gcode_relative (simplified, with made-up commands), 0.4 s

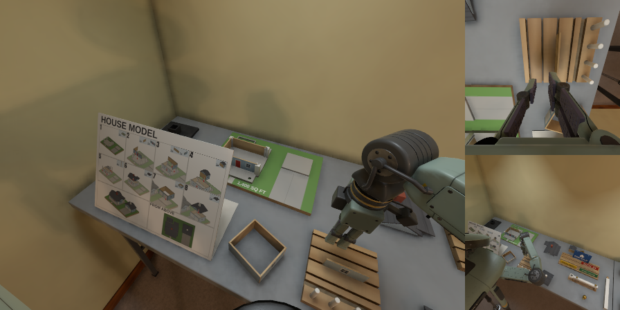R 537 -93 872, 1 1 -100, -100 1 -1, 22. Base. Camera 232 35 1317, 67 31 -67, 42 -91 0

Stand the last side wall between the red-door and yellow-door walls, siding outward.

G91 G1 X-30.1 Y-36.5 Z-21.2 A-0.1 B0.0 C0.5 S22.0
